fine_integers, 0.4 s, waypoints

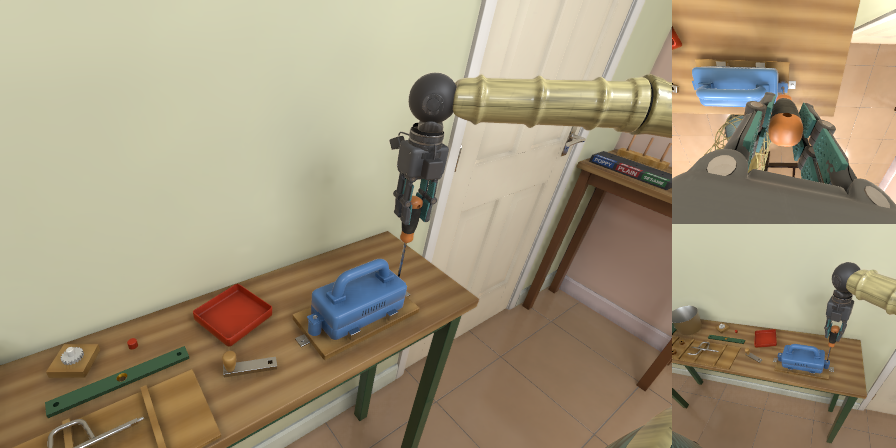R 647 -385 1107, -1 -1 -100, -30 -95 1, 33. Base. Camera 191 196 1514, 65 -54 -53, -60 -80 7
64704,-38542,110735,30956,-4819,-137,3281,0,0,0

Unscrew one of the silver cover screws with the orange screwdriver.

64647,-38537,110839,26917,-16209,-303,0,50,0,-9
